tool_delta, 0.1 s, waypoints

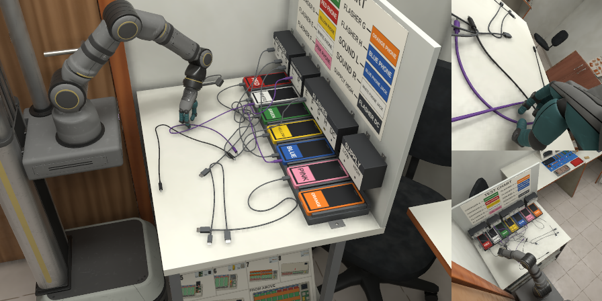R -133 947 1249, 0 100 0, -48 0 -88, 6, tips 14 24 91, 18 49 105, 5 36 63. Base. Camera 1760, -1 65 76, 100 1 0

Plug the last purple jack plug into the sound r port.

R490491501500501500499t500500499i500501500m500500499 B500500500
